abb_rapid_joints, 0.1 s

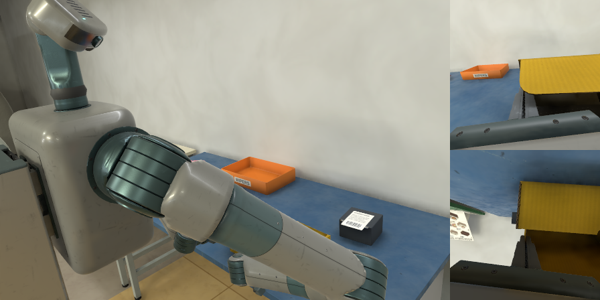R joints 47 32 -107 112 -39 -92 112, 594 -125 119, 98 -1 -19, 3 100 7, 3. L joints 50 30 -112 113 -37 -99 115, 583 138 118, 98 7 -19, 8 -99 7, 3. Torso joints 822. Base. Camera -156 -707 751, 61 73 -31, 74 -66 -11
T_ROB_R: MoveAbsJ [47.3,31.5,-106.9,112.5,-39.3,-92.3,111.5], vmax, fine, tool0;
T_ROB_R: g_MoveTo 2.7;
T_ROB_L: MoveAbsJ [49.8,30.3,-111.8,113.3,-37.3,-99.0,115.1], vmax, fine, tool0;
T_ROB_L: g_MoveTo 2.7;
Set_torso [822.4];
Set_base [0.0,0.0,0.0];

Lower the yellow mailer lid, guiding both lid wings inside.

T_ROB_R: MoveAbsJ [47.1,31.4,-108.1,111.5,-40.9,-92.1,112.7], vmax, fine, tool0;
T_ROB_R: g_MoveTo 3.3;
T_ROB_L: MoveAbsJ [49.3,30.0,-112.0,112.3,-38.4,-99.1,115.6], vmax, fine, tool0;
T_ROB_L: g_MoveTo 3.3;
Set_base [0.0,-0.2,0.0];
